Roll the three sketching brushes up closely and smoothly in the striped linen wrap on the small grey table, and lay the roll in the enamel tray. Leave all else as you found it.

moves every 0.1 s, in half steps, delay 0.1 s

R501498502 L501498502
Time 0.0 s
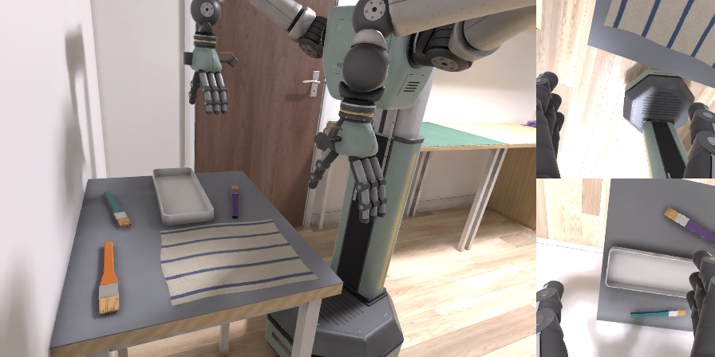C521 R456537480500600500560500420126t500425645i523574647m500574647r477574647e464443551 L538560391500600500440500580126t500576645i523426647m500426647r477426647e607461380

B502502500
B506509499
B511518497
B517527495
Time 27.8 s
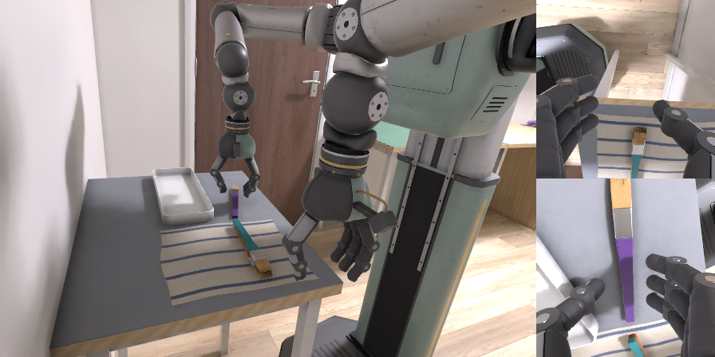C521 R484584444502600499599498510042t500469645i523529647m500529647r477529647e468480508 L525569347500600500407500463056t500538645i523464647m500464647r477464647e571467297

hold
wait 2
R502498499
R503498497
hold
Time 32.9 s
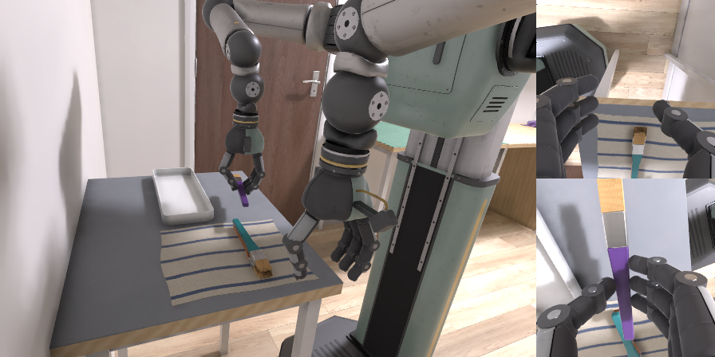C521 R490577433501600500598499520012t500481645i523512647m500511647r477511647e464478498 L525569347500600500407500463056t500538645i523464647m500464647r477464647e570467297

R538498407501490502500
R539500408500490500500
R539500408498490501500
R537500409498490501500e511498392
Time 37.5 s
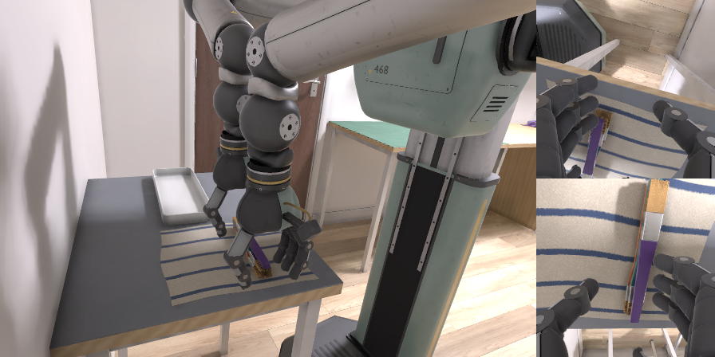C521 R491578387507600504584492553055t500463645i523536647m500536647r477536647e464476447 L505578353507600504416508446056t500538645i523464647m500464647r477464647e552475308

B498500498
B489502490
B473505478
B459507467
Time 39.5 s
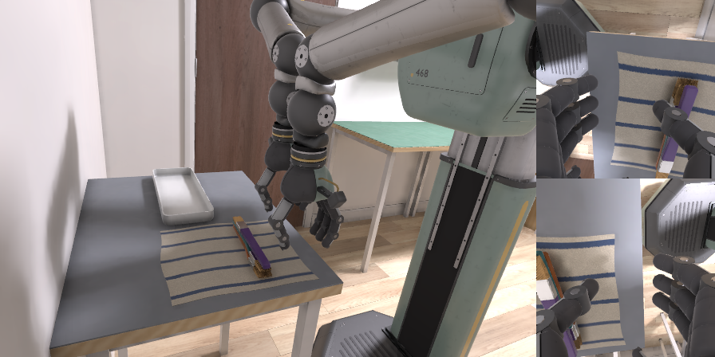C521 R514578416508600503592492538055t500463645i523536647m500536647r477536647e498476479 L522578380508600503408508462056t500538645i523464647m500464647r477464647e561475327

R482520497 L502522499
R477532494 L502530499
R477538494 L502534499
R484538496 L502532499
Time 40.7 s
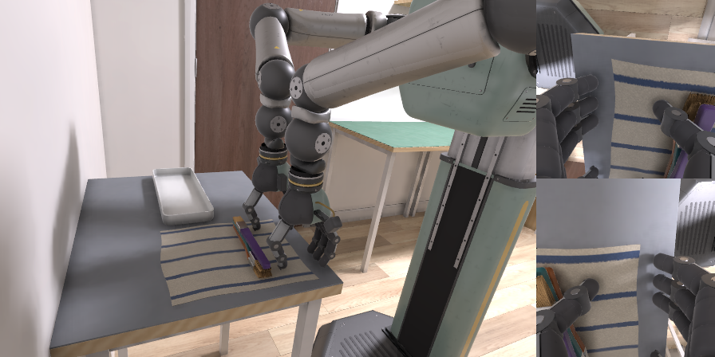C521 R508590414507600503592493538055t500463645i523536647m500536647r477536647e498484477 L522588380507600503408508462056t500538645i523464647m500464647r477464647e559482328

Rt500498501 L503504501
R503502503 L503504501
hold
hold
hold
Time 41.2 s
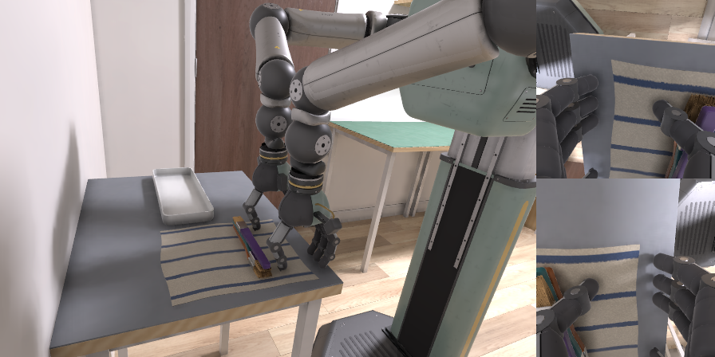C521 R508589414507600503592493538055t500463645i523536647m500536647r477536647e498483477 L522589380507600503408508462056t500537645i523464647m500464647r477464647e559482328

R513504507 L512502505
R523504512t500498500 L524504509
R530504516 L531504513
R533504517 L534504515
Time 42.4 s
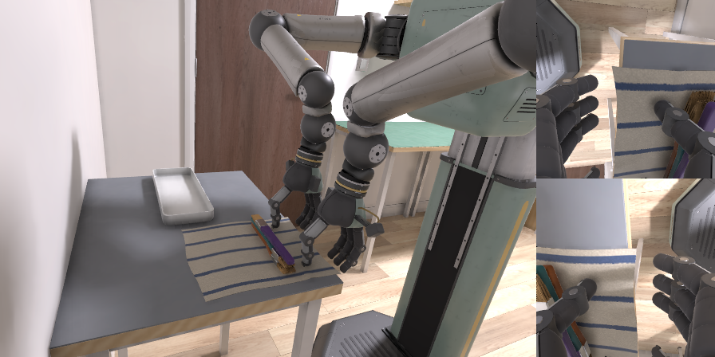C521 R520593419482598489591521537058t500461645i523536647m500536647r477536647e498487481 L535592386480598496410480462057t500539645i523464647m500464647r477464647e562486325

R517514507480502529500t500504500 L515514508490498535500t500497500e480530523
R514514506482502529500t500504500 L515514508492498534500e480538531
R510516505482504531500 L512514505492498534500e478542543
R509514503482504529500 L510514505494498533500e474544552
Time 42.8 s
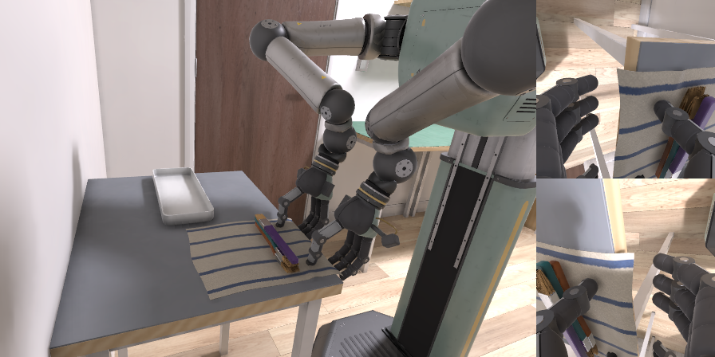C521 R522595420460589476584546531057t500462645i523536647m500536647r477536647e499493477 L537595386455589489419455463057t500539645i523464647m500464647r477464647e558491330

R509508501488502516500 L506508505496498520500t500496500
R504504501t500505500
Lt500495500
R503502501 L503502501500500500500
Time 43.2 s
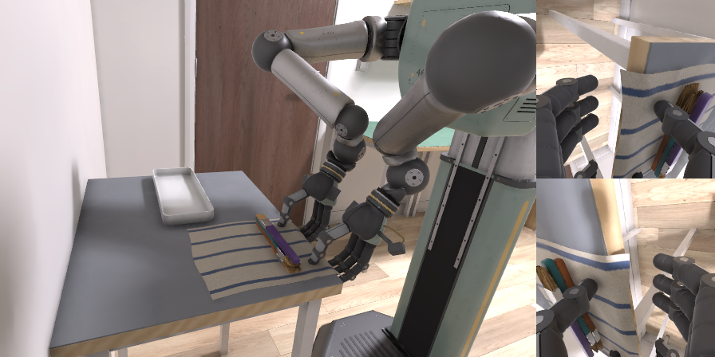C521 R523596420451582470578556526057t500462645i523536647m500536647r477536647e501499470 L538596387445582486426444463057t500539645i523464647m500464647r477464647e554497338

Lt500495499
hold
Rt500503500i500498500m500498500r500498500 L503500501t500498500i500502500m500502500r500502500
R500496500 L500494500t500497500i500501500m500501500r500501500
R497490499t500507499i500497499m500497499r500497499 L497488499t500493500i500503500m500503500r500503500
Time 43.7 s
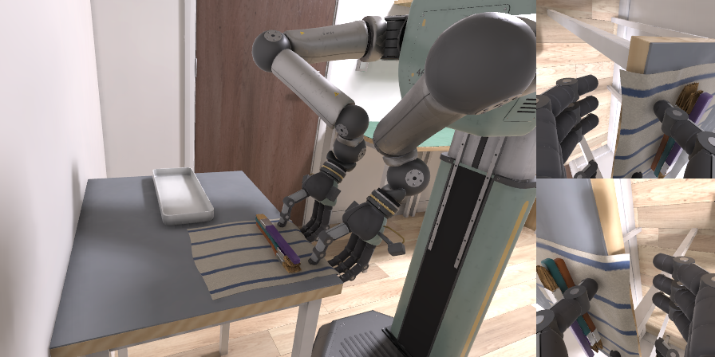C521 R523596420451582470578557526056t500462645i523536647m500536647r477536647e501499470 L538596387444582486426443463056t500538645i523464647m500464647r477464647e554498339

R493490498500500500500t500507499i500497499m500497499r500497499 L491488497t500493499i500504499m500504499r500504499
R492492496t500507499i500496500m500496500r500496500 L488492495t500493498i500505499m500505499r500505499
R492494496t500501500i500498500r500498500 L488494495t500499500i500502500m500502500r500502500
R495494497t500503500i500496500m500495500r500496500 L493496498t500497501i500504501m500504501r500504501
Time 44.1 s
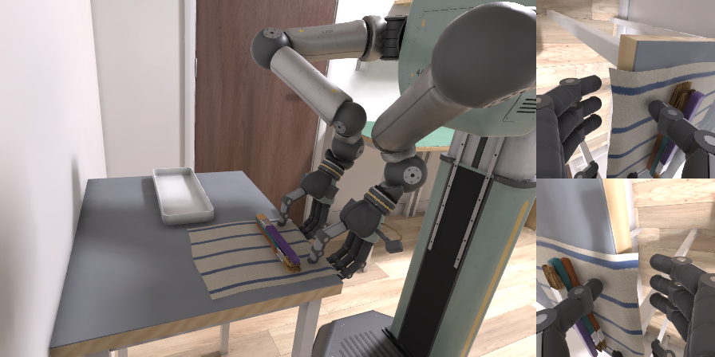C521 R521595420451582470578556526046t500468644i523532646m500532646r477532646e501497471 L536595386445582486426444463046t500532644i523468646m500468646r477468646e555495337

R500494500t500504500i500496500m500495500r500496500 L500496500t500497501i500504501m500504501r500504501
R505494503i500496500m500495500r500496500 L504494501t500496500i500505500m500505500r500505500
R507494502t500504500i500496500m500495500r500496500 L507494502t500495500i500505500m500505500r500505500
R507494502t500504500i500496500m500495500r500496500 L508494504t500498500i500502500m500502500r500502500
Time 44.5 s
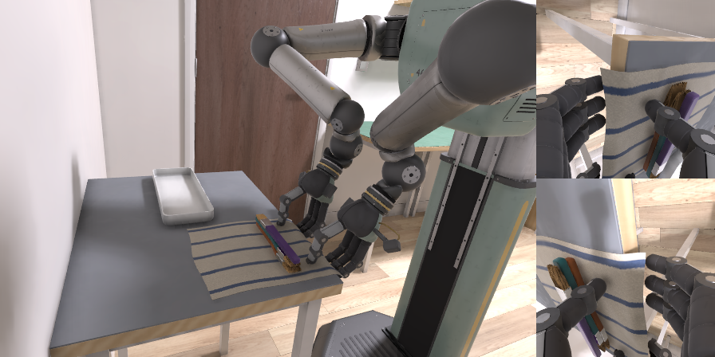C521 R520594419451582470578556526038t500471644i523528646m500527647r477528646e500496472 L535594385445582486426444463039t500529645i523472647m500472647r477472647e556494335

R507494502i500496500m500495500r500496500 L506494505t500494499i500504499m500504499r500504499
R507494502t500504500i500496500m500495500r500496500 L506494505t500498500i500503500m500503500r500503500
R508494504i500496500m500496500r500496500 L507494502t500496500i500505500m500505500r500505500
R508494504t500504500i500496500m500495500r500496500e500492492 L508494504t500496500i500504500m500504500r500504500
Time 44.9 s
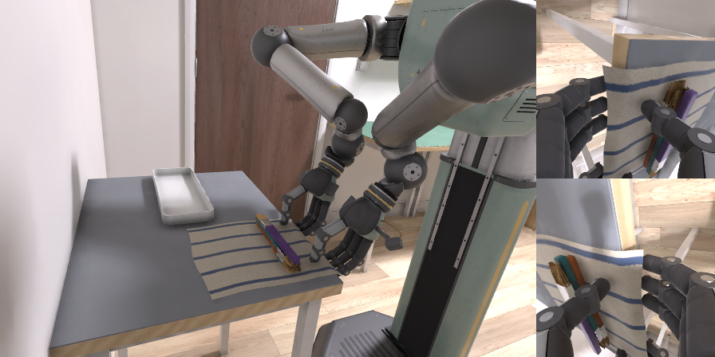C521 R521593420451582470578556526028t500475644i523523646m500521647r477523646e500496471 L535593386445582486426444463030t500525644i523477646m500477646r477477646e555494336

R507496502i500496500m500496500r500496500e500486487 L508494504i500505500m500505500r500505500e493492511
R507496502t500504501i500496501m500495500r500496501e502484485 L507496502t500496500i500505500m500505500r500505500e490486514
R508494504i500496501m500496500r500496501e503484482 L505496503t500496500i500505500m500505500r500505500e490482514
R506494505t500504500i500495500m500495500r500495500e503482482 L508494504i500505500m500505500r500505500e490482516
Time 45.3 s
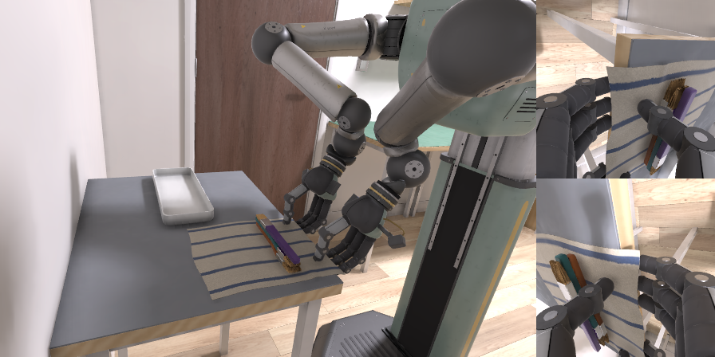C521 R522593420451582470578556526019t500479644i523519646m500516647r477519646e501494468 L537592386445582486426444463021t500521644i523482647m500482647r477482647e553493339

R508494504t500505500i500494500m500496500r500494500 L508494504t500496500i500505500m500505500r500505500e491484518
Rt500505500i500494500m500495500r500494500 L508494504i500505500m500505500r500505500e490484516
R507496502t500505500i500495500m500495500r500495500e501492491 L507496502t500496501i500505500m500505500r500505500e495488510
R507494502t500505500i500494500m500495500r500494500e504484484 L507494502t500496501i500505500m500505500r500505500e495492506
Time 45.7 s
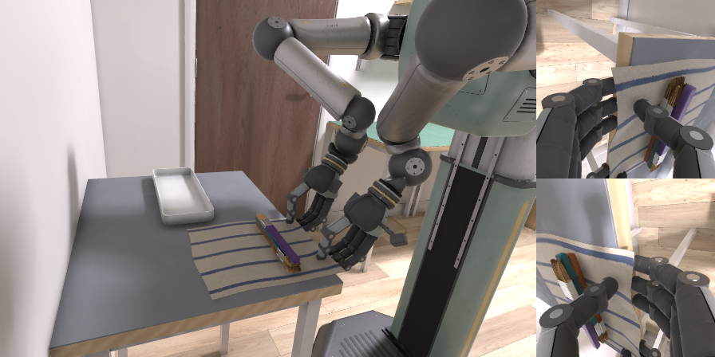C521 R523592421451582470578556526009t500484645i523513647m500511647r477513647e501492464 L538591387445582486426444463012t500517644i523488647m500488647r477488647e551489343

R507494502t500505500i500494500m500495500r500494500 Lt500496500i500505500m500505500r500505500e497488509
R503494501502500499500t500505500i500494500m500495500r500494500 L503494501499500498500t500495500i500505500m500505500r500505500
R500490500508500491500t500505500i500494500m500495500r500494500 L500490500503500489500t500495500i500505500m500505500r500505500
R497486499513498481500t500505500i500494500m500494500r500494500 L496486501506502479500t500495500i500505500m500505500r500505500e528456441
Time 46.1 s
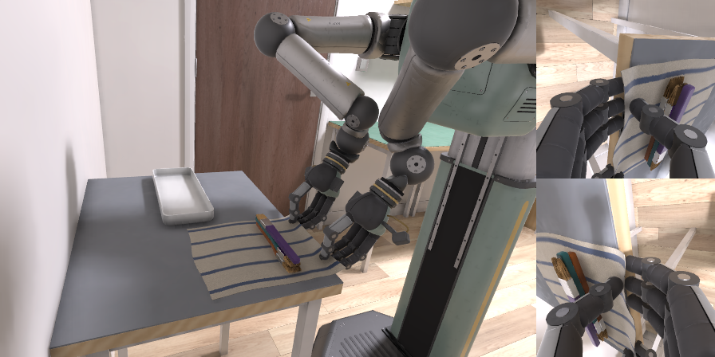C521 R524591421451582471578556526000t500489645i523506647m500506647r477506647e502489462 L538591387445582486426444463002t500513645i523493647m500493647r477493647e550487345

R496478495517498474500t500507499m500494499 L492478500508502470500t500494500i500505500m500506500r500505500e534448439
R494474494516496472500t500503499i500498499m500496498r500498499 L490472501507502469500t500493499m500506499
R496480495511498480500t500509496i500496498m500492496r500496498 L494480502506502479500t500495498i500502499m500505498r500502499
Rt500514493i500494497m500489495r500494497 Lt500489495i500504498m500509496r500504498
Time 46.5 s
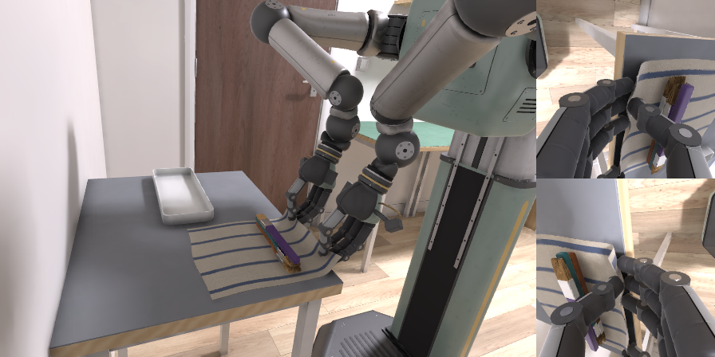C521 R523587420466592480586539533000t500490646i523501647m500506649r477501647e499481474 L537587387462592490416461462000t500511647i523499647m500494649r477499647e556477334

Rt500516492i500493497m500487495r500493497 Lt500485493i500506497m500512495r500506497
Lt500483492i500506497r500506497
Lm500513494
Rm500486494r500498499 L502498499r500503499
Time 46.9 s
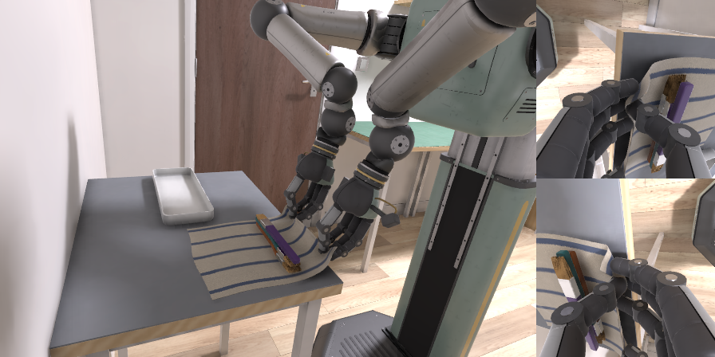C521 R522586420470593481587535533000t500492645i523494644m500507649r477495645e498480476 L537586387465593492415465462000t500509646i523504644m500493649r477503645e557476332

Li500501500m500514494
L503498497
hold
hold
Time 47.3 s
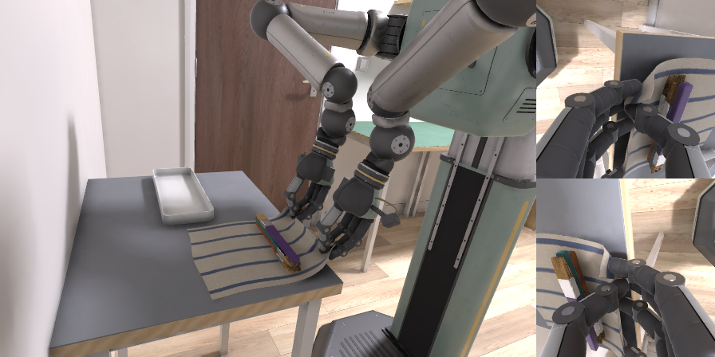C521 R522586420470593481587535533000t500494644i523493644m500508650r477495645e498480476 L537586386465593492415465462000t500509646i523506644m500492649r477503645e557476332

hold
R488484495505498494500 L490484495501500491500
R474470489509498487500 L477468488504500484500
R461460483510498484500 L464460484505498482500
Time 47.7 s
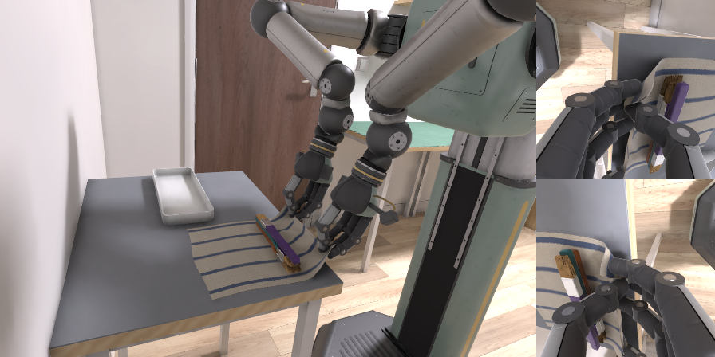C521 R521584419473595483588532535000t500494644i523493644m500508650r477495645e498479477 L535584386469595492413469462000t500509646i523506644m500492649r477503645e558475331

R456462480512498484500e501462518 L456464480505498482500
R449474476512498484500 L446474475507498481500
R444488473512498484500 L446488473507500481500
R444500473510498484500 L446500475505500482500
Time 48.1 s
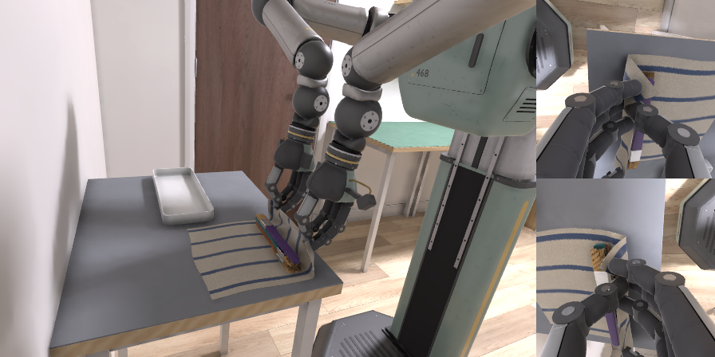C521 R511578415485598491591518538000t500494644i523493644m500508650r477496645e498472481 L525578381483598496410483460000t500509646i523506644m500492649r477503645e563469326

R447508477510498484500 L451508476504498480500
R459510483510498484500 L461510483505498482500
R473506487510498484500t500511495i500501500 L473506487504500484500
R486502494t500506497i500506501m500490495r500503500 L485504492501500489500t500491495i500495502m500509496r500498500
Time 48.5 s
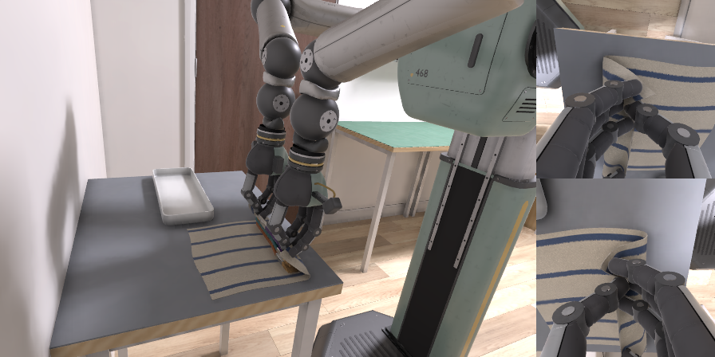C521 R500580410497600498591503541000t500494644i523493643m500508650r477496645e499473477 L515580377497600500409497459000t500509646i523506644m500492649r477503645e561471328

R493500498t500496499i500515502m500500496r500512501 L494500495t500501498i500485503m500500497r500488501
R496500501t500489501i500519503m500506497r500518502 L497498499t500508499i500482502m500493497r500482501
R497498499500500500500t500488501i500517502m500506497r500517501 L497498499t500509499i500483501m500492498r500484501
R492500494t500490501m500506499r500510501 L492500496i500490501r500490501
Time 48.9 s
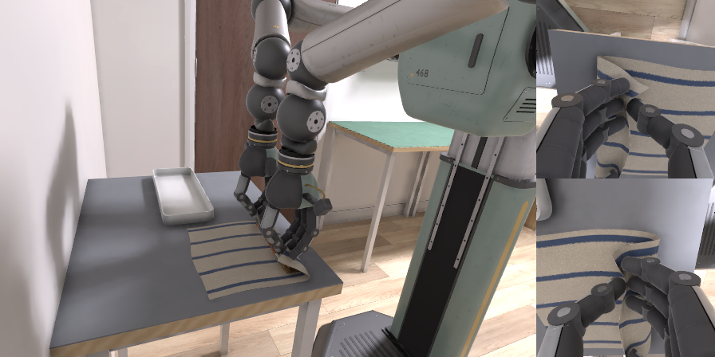C521 R498580409500600500591500541004t500489644i523508646m500511647r477509646e499474475 L513580376500600500409500459005t500512644i523492646m500489646r477491646e559471330

R485500492t500498501i500502501m500501500r500502501 L486502494t500502501i500497501m500499501r500498501e494498508
R478502490t500498500i500502500m500502500r500502500 L478502490t500503500i500497500m500498500r500498500
R473502487t500498500i500503500m500502500r500502500 L471502488t500503500i500497500m500498500r500498500
R472506485t500496500i500505500m500504500r500504500 L471506486t500504500i500495500m500496500r500496500
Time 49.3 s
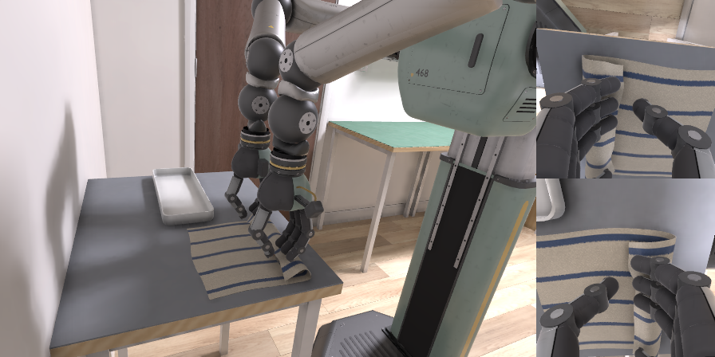C521 R494581407500600500591500541014t500483645i523515646m500515646r477515647e499474473 L509580374500600500409500459015t500517645i523485646m500485647r477485647e558471331

R470508484t500498500i500502500m500501500r500502500 L469508487t500502500i500498500m500498500r500498500
R471504486t500496500i500504500m500504500r500504500 L471502486t500504500i500496500m500496500r500496500
R474498489t500493500i500506500m500507500r500506500 L475496487t500506500i500494500m500494500r500494500
R486496494t500494500r500506500 L487496493
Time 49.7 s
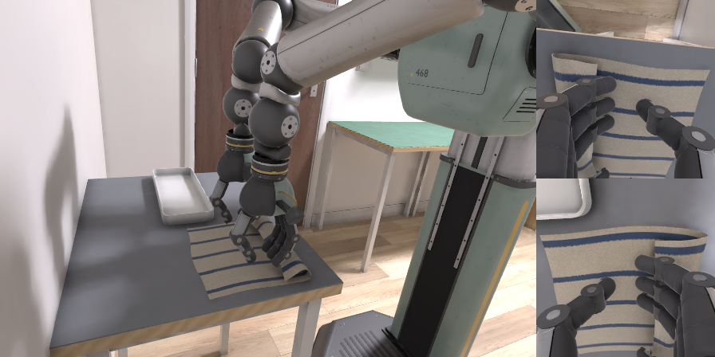C521 R487582404500600500591500541021t500480645i523519646m500519646r477519647e500476469 L502582371500600500409500459022t500521645i523481646m500481647r477481647e556473334

L497498499
hold
Lr500499500
hold
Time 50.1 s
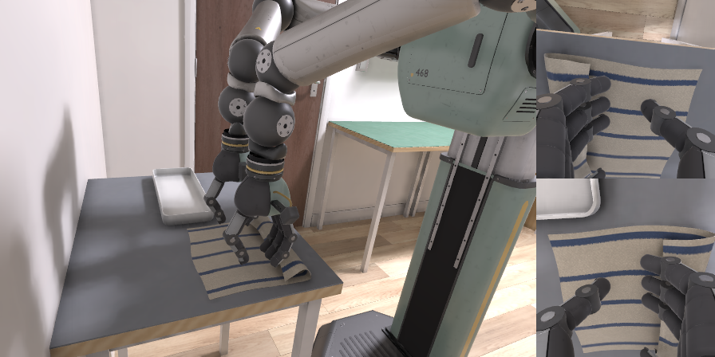C521 R486582404500600500591500541032t500475645i523524647m500524646r477524647e500476468 L501581370500600500409500459031t500525645i523476647m500476647r477476647e556473334

hold
R508494491500482500500t500496500i500504500m500503500r500503500 L525488473t500504500i500497500m500497500r500497500
R515488481500462500500t500493500i500507500m500507500r500507500 L548478445500502500500t500507500i500493500m500493500r500493500
R522484470501448502500t500490500i500510500m500509500r500510500e513478462 L560470429t500510500i500490500m500490500r500490500
R525484467501442502500t500489500i500511500m500511500r500511500e517476455 L562470429t500510500i500491500m500491500r500491500
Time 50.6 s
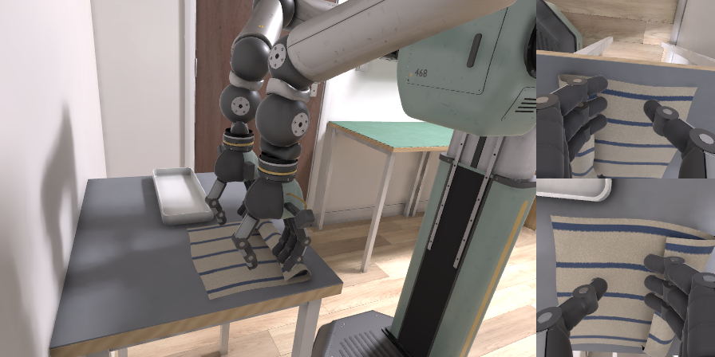C521 R488581401500600500582500557040t500470645i523528647m500528646r477528647e501475466 L507579363500600500408500460040t500529645i523472647m500472647r477472647e561471328

R525488465500436500500t500488500i500511500m500511500r500511500 L560472429500502500500t500507500i500494500m500494500r500494500
R523496466500434500500t500488500i500512500m500512500r500512500 L556476437e559478453
R522508468500432500500t500487500i500512500m500512500r500512500 L543478451500502500500e546480467
R521520473500430500500t500487500i500512500m500512500r500512500 L531482465500502500500
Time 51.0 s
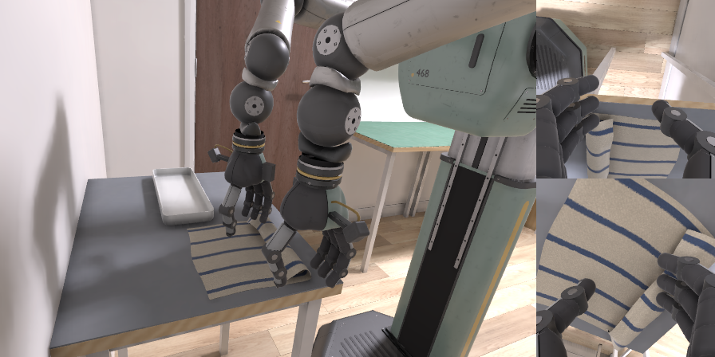C521 R493579393500600500546500589067t500458645i523542647m500542647r477542647e504470458 L519573347500600500408500461054t500537645i523465647m500465647r477465647e574465315

R515530481500430500500t500487500i500511500m500512500r500512500 L517490482
R510536491500432500500t500488500i500511500m500511500r500511500
R503536497499436498500t500487500i500511500m500511500r500513500e505524484
R503530501499442498500t500487500i500512500m500511500r500512500e497532497
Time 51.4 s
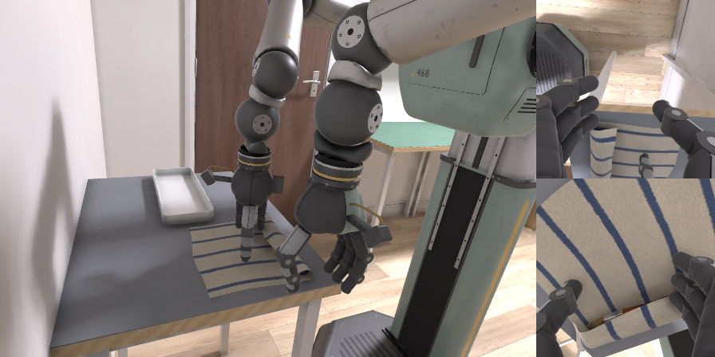C521 R495586388500600501495499600095t500443645i523556647m500556647r477556647e508471449 L522572344500600500408500461055t500537645i523465647m500465647r477465647e580463312

R503520501498448501500t500489500i500511500m500511500r500511500e499528496
R503512501498456501500t500489499i500510499m500511499r500510499e501512496
R503506503500472500500
Rt500494499i500504500m500503500r500503500
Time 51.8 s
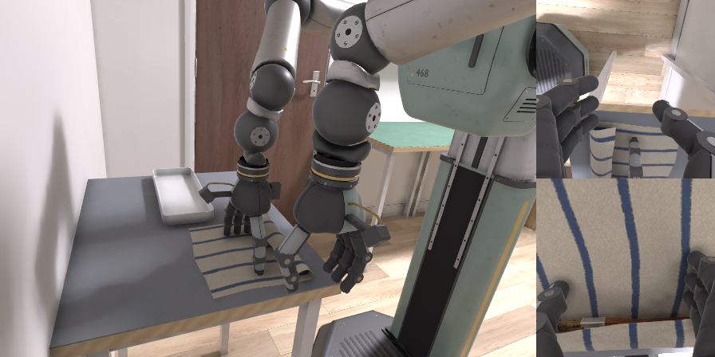C521 R495590388500600501461499592123t500430645i523570647m500570647r477570647e508475449 L522572344500600500408500461055t500537645i523465647m500465647r477465647e579463312

hold
hold
Rt500498500
hold
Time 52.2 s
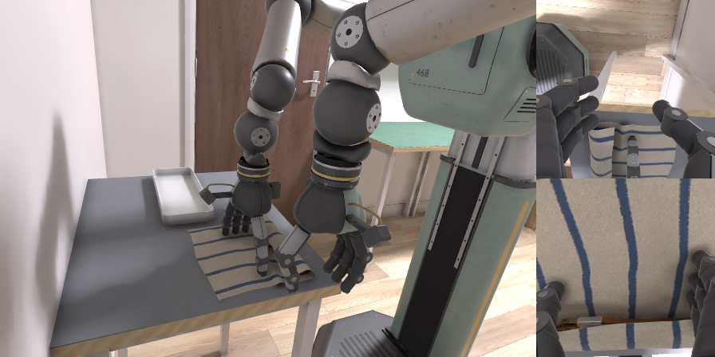C521 R495590388500600501458499591126t500426645i523572647m500572647r477572647e508475448 L522572344500600500408500461055t500537645i523465647m500465647r477465647e579463312

Rr500499500 L501498504
L499498504
Ri500501499
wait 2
Rt500500499
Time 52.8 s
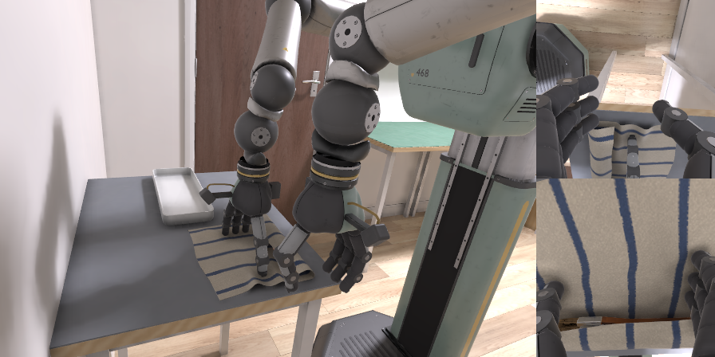C521 R495590388500600501458499591126t500425645i523573646m500572647r477572647e508475449 L522572344500600500408500461055t500537645i523465647m500465647r477465647e579463312

Rt500501500i500499500
R501502502r500501500
R506502498501506502500
R514502491501514502500
R516502491500524500500
R510502497500534500500r500499500
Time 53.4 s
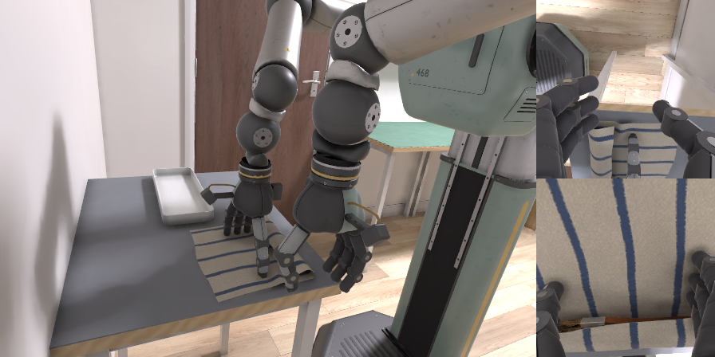C521 R496590387499600501462499593126t500426644i523572646m500572647r477573647e508475448 L522572344500600500408500461055t500537645i523465647m500465647r477465647e579463312

R503502501500550500500t500501501
R501502502500564500500
R501502502502578499500i500500501r500499500
R501504504502588499500t500502501r500499500
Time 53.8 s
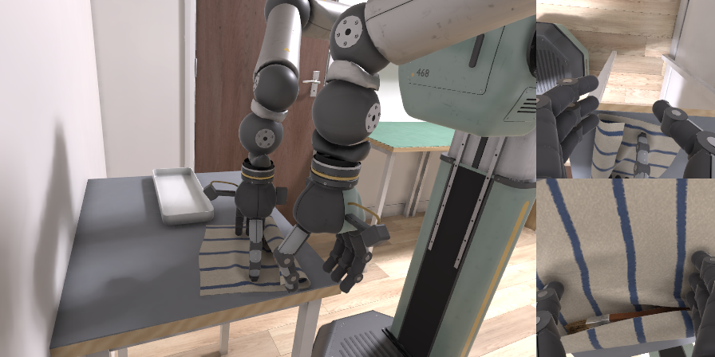C521 R498590386500600500495500600126t500426645i523572646m500572647r477573646e508479449 L522572344500600500408500461055t500537645i523465647m500465647r477465647e579463312

R501504504500594500500
R499502504500594500500
R499502504502594499500
R501504504502596499500t500502500
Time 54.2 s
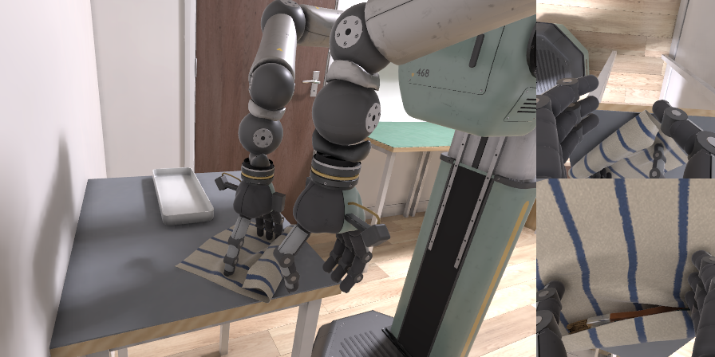C521 R498590386500600500557500582126t500426645i523573647m500572647r477572646e506485452 L522572344500600500408500461055t500537645i523465647m500465647r477465647e579463312

R501504504502596499500i500499500
R501502504502596499500
R501502504500594500500
R499504504499594498500
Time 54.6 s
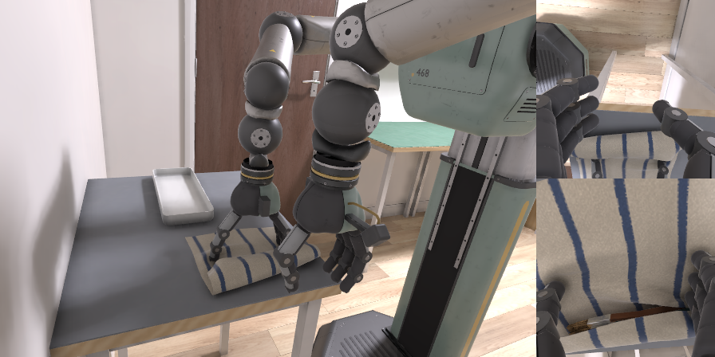C521 R498590386500600500596500527126t500427645i523572647m500572647r477572646e506491453 L522572344500600500408500461055t500537645i523465647m500465647r477465647e579463312

R500504506499596498500
R502502506501594497500
R501502504501594497500
R501504504499592498500
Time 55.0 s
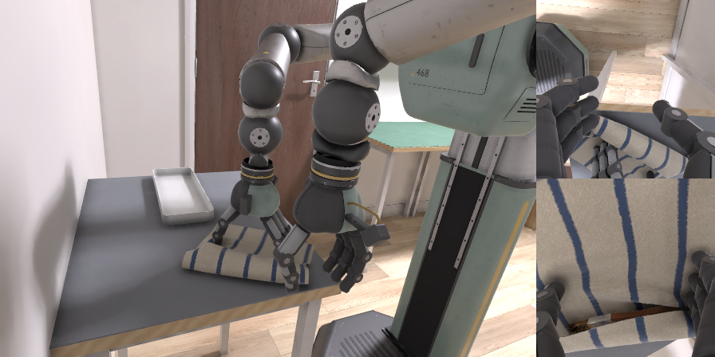C521 R498591386500600499592499460126t500426644i523572647m500572647r477572646e505496455 L522572344500600500408500461055t500537645i523465647m500465647r477465647e579463312

R501504504499590498500
R502502506499584498500t500502501
R501502504499572498500
R501504504499550498500
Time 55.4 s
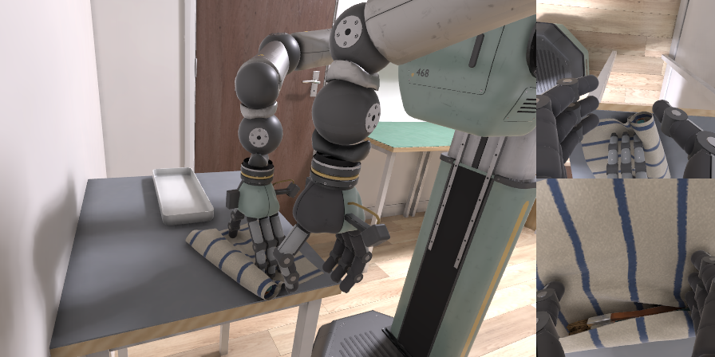C521 R497591386500600499550499413126t500426644i523572647m500572647r477572646e506501456 L522572344500600500408500461055t500537645i523465647m500465647r477465647e579463312

R501504504499524498500
Rt500502502
hold
hold
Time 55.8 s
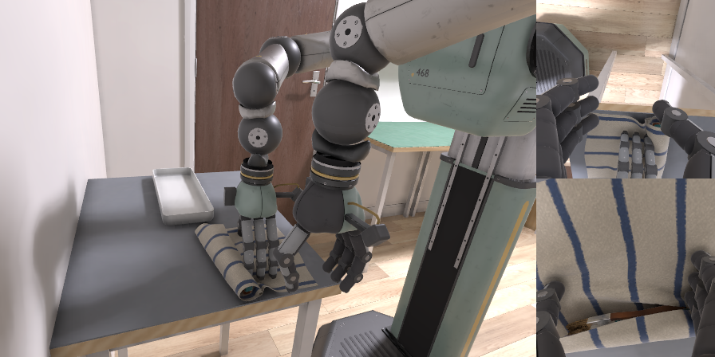C521 R497591386500600500530500405126t500426645i523572647m500572647r477572646e506502456 L522572344500600500408500461055t500537645i523465647m500465647r477465647e579463312

Rt500502501
R502494506
R502478506e492474507 L501498504499500498500
R502460506497486499500t500502500i500497500m500496500r500496500e487446506 L501498504501500497500
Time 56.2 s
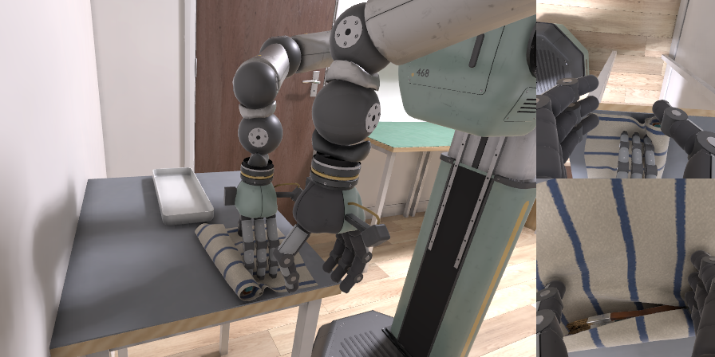C521 R498590386500600500530500405126t500427646i523572647m500572647r477572646e506502456 L522572344500600500408500461055t500537645i523465647m500465647r477465647e579463312

R505446509497456499500t500505499i500493500m500493500r500492500e486424509 L501496502501500497500
R510450520497434497500t500508499i500491500m500491500r500490500e485418513 L502498508501500497500
R517464535499428496500t500509499i500490500m500490500r500490500e491412519 L503502522501500497500
R521480548499426496500t500508499i500490500m500490500r500490500e491428526 L503506543501500497500
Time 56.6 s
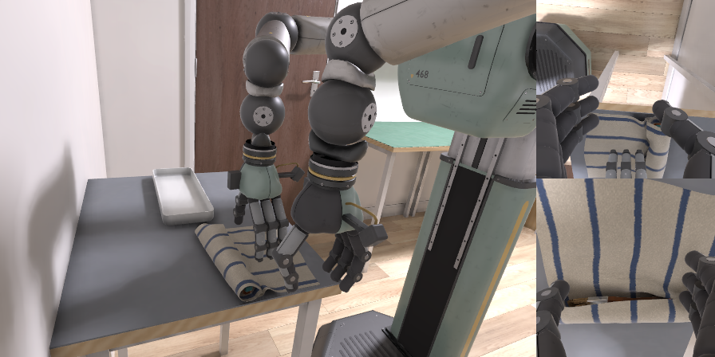C521 R498581388501600499556498417115t500432646i523565647m500565647r477564647e503487458 L522572344502600501408502461055t500537645i523465647m500465647r477465647e578464313

R523492554499426496500t500507500i500489500m500489500r500489500e491460532 L504510561501500496500
R523496554499426496500t500507500i500489500m500489500r500489500e490478535 L504512574
R525500553499428496500t500507500i500489500m500489500r500489500e492480534 L503514579501500497500
R526498551499426496500t500508500i500489500m500489500r500489500 L504514580501500497500
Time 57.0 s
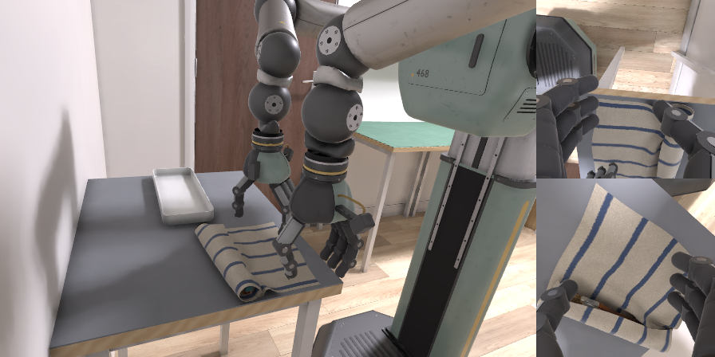C521 R503578398504600500591496459093t500441645i523552647m500552647r477551647e501476466 L523574356504600502408505461055t500537645i523465647m500465647r477465647e572465317

R526498551499428496500t500508500i500489500m500489500r500489500e492490536 L506514580501500497500
R525496547499428496500t500509500i500495500m500495500r500495500 L506510574501500497500
R521500542499426496500t500510500i500495500m500495500r500495500 L505510557501500497500
R513500527499442496500t500510500i500496500m500496500 L503506537
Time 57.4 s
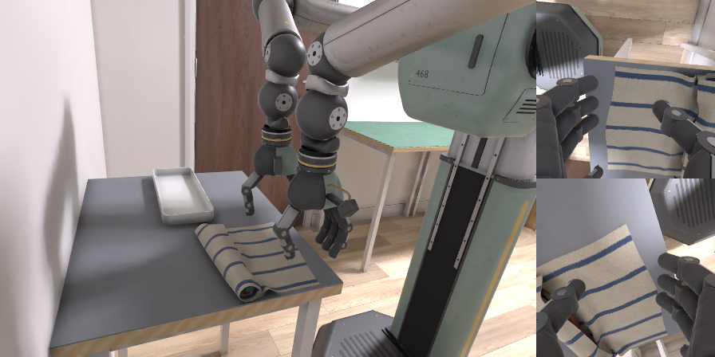C521 R509578409507600502599493513073t500450646i523540647m500540647r477539647e500472473 L524577373507600503408507461055t500537645i523465647m500465647r477465647e564468325

R507498510499474498500t500510500 L503502516
R503498501500494500500t500503499i500497499m500497499r500497499
Rt500500499i500499500m500499500r500499500
Rt500501499
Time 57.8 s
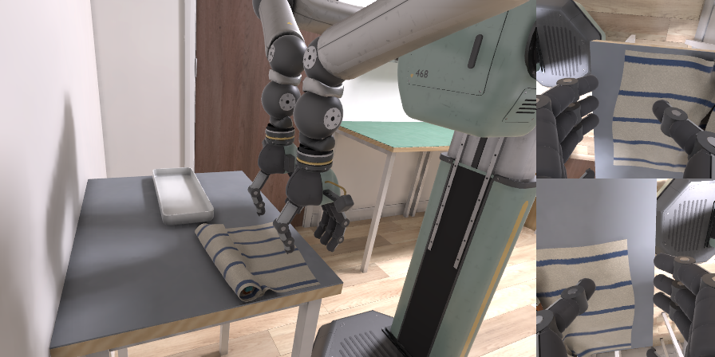C521 R510578412507600503592492538059t500459645i523536647m500536647r477536646e500470474 L524578378507600503408508461055t500537645i523465647m500465647r477465647e562470327

R503500501t500503500i500499500m500499500r500499500
Rt500508500i500496500m500496500r500496500
R504500501t500502500i500501500m500501500r500501500
Rt500501500i500501500m500501500
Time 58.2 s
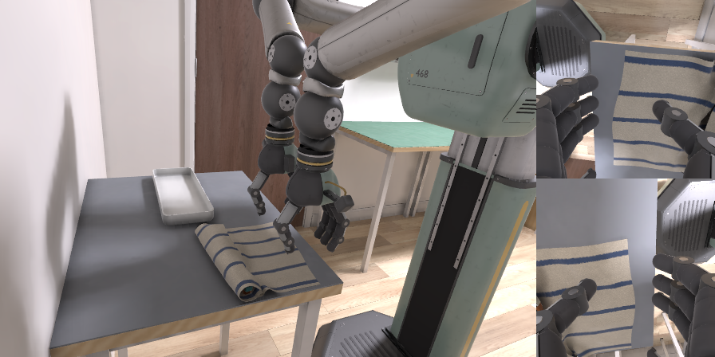C521 R510579412507600503592492538055t500462645i523535647m500535647r477534646e500471474 L524578378507600503408508461055t500537645i523465647m500465647r477465647e562470327

Rm500502500r500502500
hold
hold
R500516494 L498516492
R498534486 L497534484
